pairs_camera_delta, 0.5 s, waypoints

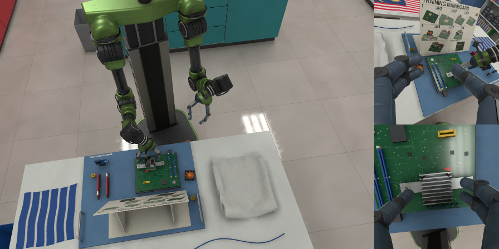R -209 194 1548, 2 74 68, -99 10 -8, 67, tips 0 -43 145, 12 42 147, -12 41 146. L 45 -27 1426, -35 94 -7, -94 -35 -1, 42, tips 0 30 145, 12 -29 147, -12 -29 147. Base. Camera 2247, -3 -56 -83

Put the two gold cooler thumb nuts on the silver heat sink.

R: position x=-1 y=-31 z=-67 rotation rx=-29.4 ry=-4.1 rz=+14.3 grip=+1 thumb thumb_x=+0 thumb_y=+0 thumb_z=+0 index index_x=+0 index_y=+1 index_z=+0 | L: position x=+0 y=-1 z=+0 grip=+1 thumb thumb_x=+0 thumb_y=+1 thumb_z=+0 index index_x=+0 index_y=+0 index_z=+0 middle middle_x=+0 middle_y=+0 middle_z=+0
